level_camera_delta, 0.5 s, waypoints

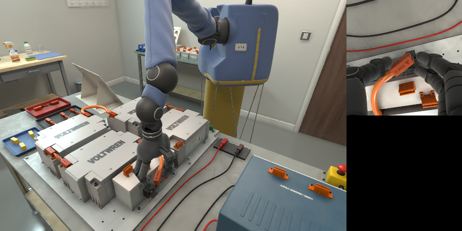R -55 524 491, 4 100 2, -81 4 -58, 45, tips 0 -34 176, 15 32 178, -15 33 178. Base. Camera 538, 0 50 87, 100 0 0

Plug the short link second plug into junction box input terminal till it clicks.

R500500500500500500482t500510500i500491500m500491500 B500500500
